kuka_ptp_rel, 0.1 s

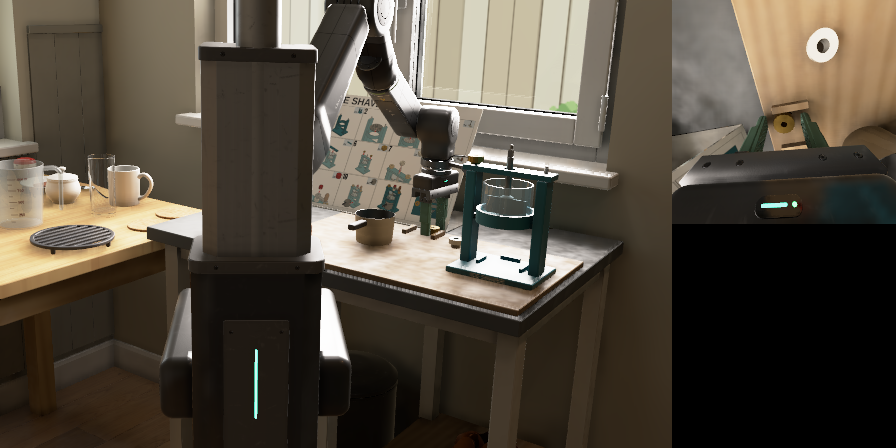R joints 32 57 66 0 58 -77, 545 -378 30, 0 0 -100, -71 71 0, 48. Torso joints 433. Base. Camera -1136 -4 505, 96 -9 -27, -9 -100 3

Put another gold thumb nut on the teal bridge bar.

GRIP(7.5)
